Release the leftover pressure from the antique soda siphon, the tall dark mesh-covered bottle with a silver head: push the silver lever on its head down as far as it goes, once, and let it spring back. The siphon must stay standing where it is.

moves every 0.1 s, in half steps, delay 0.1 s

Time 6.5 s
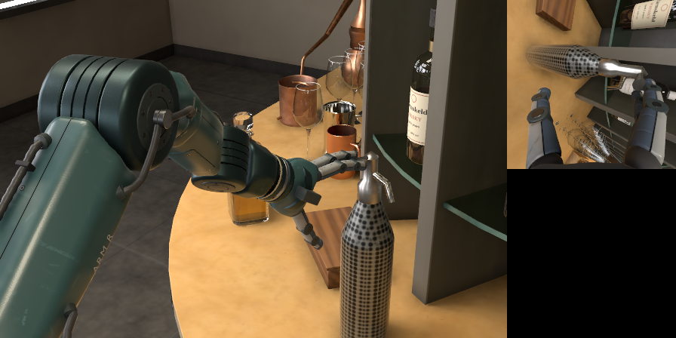C527 R524612441565558550546418534106t500436622i510567621m490562623e469547369

R509462504
R513456505
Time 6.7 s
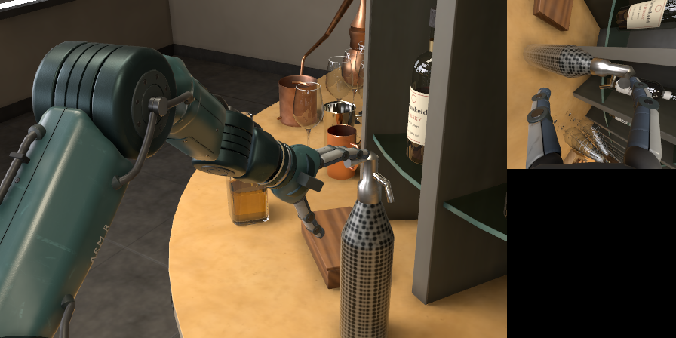C527 R525608441564559549547419535106t500436622i510551627m490562623e468544368

R506442500i500475501
R496426494i500485501e475462499
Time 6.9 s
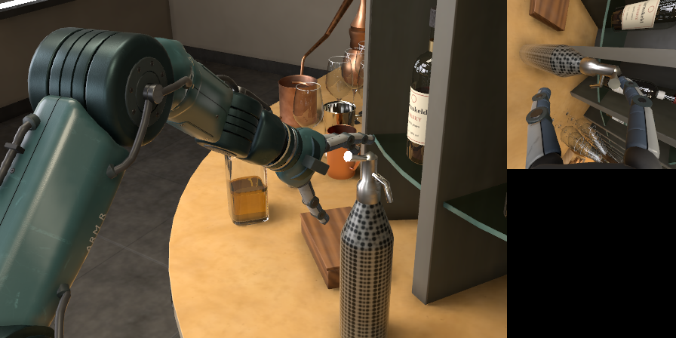C527 R527603443564560549548420536099t500436622i510538629m490562623e467542369

R478418480i500498500e465454484
R459420468i500526498
